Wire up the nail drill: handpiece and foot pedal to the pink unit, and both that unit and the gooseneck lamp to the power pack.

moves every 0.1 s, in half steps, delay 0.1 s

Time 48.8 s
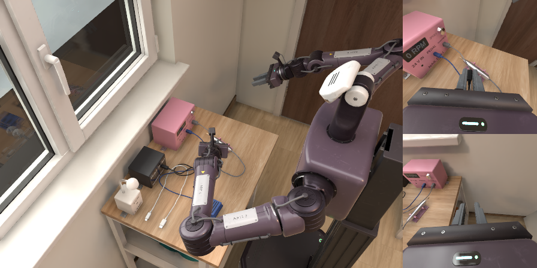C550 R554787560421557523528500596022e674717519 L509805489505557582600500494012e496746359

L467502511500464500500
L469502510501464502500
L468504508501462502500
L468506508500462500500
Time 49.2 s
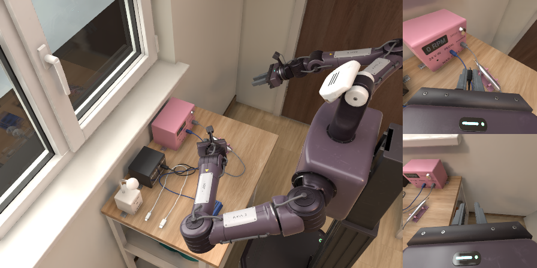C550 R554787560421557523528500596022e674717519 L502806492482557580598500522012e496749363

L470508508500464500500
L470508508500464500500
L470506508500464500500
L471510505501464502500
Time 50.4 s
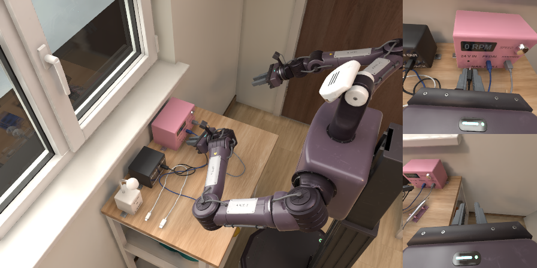C550 R554787560421557523528500596022e674717519 L482814497429558541550500587012e504766387

L488502502500490500500
L493500499
hold
hold
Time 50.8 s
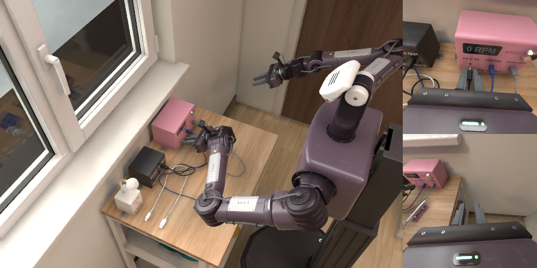C550 R554787560421557523528500596022e674717519 L480815498427558536544500590012e506767391

hold
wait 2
L498498501
L495498503
L493496504499500503500
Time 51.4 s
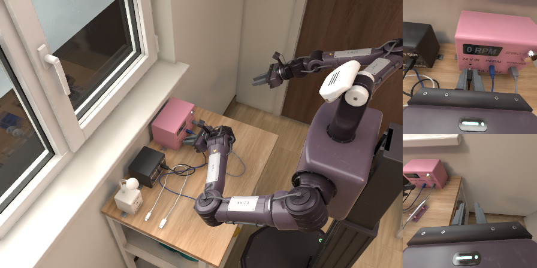C550 R554787560421557524528500596022e674717519 L479815498427558536544500590012e506767391

L493496504
L492498502
L492498502
L492498502
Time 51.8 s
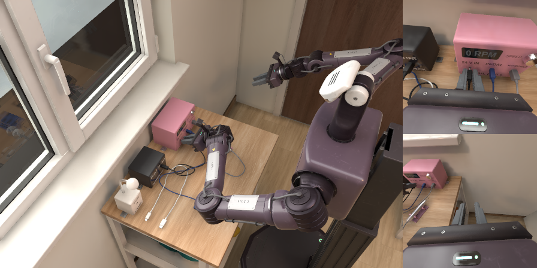C550 R554787560421557523528500596022e674717519 L477815499426557536544501590012e506766393

L489498506
L487498505
L485498506
L483498507
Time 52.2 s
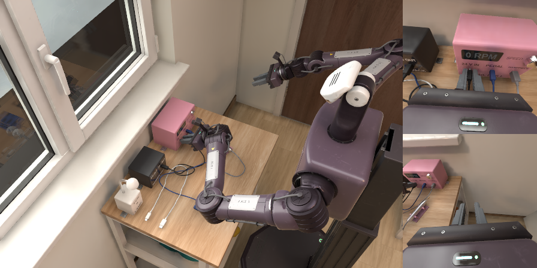C550 R554787560421557524528500596022e674717519 L476815500426558535544502590012e507766393

L482498508
L483498507503500501500
L487498505
L490498503
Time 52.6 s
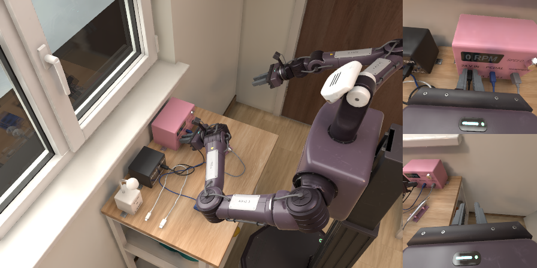C550 R554787560421557524528500596022e674717520 L475815500426558535544501590012e507766394

L496498500
L499498498
L504498498
hold
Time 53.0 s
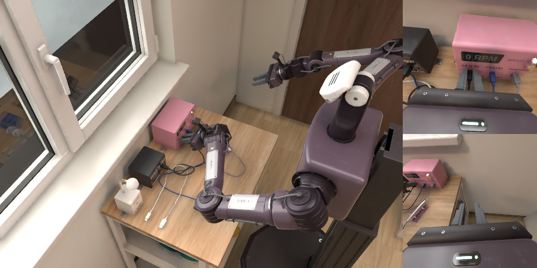C550 R554787560421557523528500596022e674717520 L475815500426557535544501590012e506766394

L503498498
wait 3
L504498498500500500510
hold
hold
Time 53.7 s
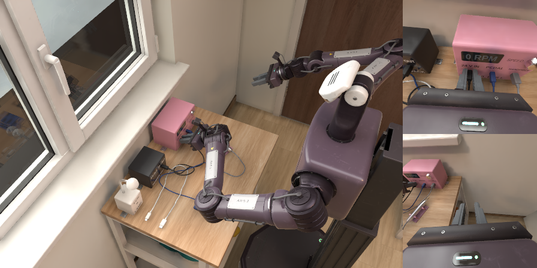C550 R554787560421557523528500596022e674717519 L475815500426557535543501590012e506765394

hold
hold
L500498496
hold
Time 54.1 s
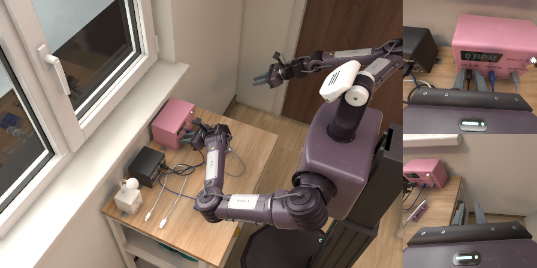C550 R554787560421557524528500596022e674717519 L476815501426557535544501590022e506765394

hold
hold
L504492495
L510484492
L519470489
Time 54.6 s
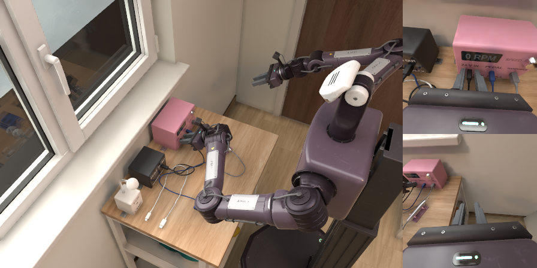C550 R554787560421557523528500596022e674717519 L476814500426557535544501590022e506765393

L529458486
L537446480
L542438477
L546436477
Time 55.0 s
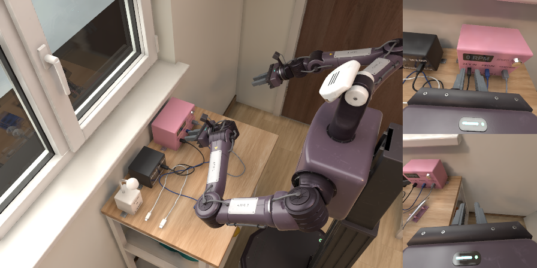C550 R554787560421557523528500596022e674717519 L483804497426557536544501590022e507768390

L545442478
L535456481
L522472486
L510486492
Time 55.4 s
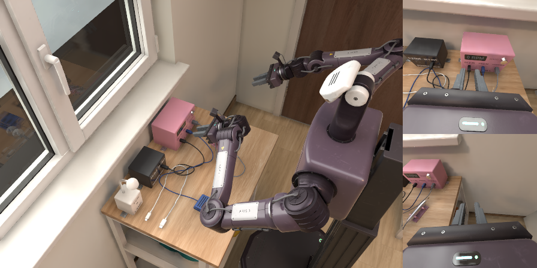C550 R554787560421557523528500596022e674717519 L492793493426557536544501590022e510774388

hold
L502498499
hold
hold
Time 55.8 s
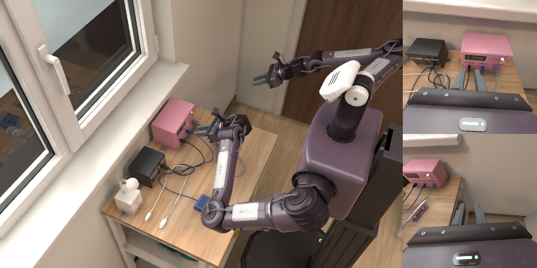C550 R554787560421557523528500596022e674717519 L492792492426557535544501590022e511775389

R501492497 L501492497
R501480497e497486504 L501482497e500482500
R501466497e497470504 L501470497e498466501
R501458497e497462504 L503458496e499458503
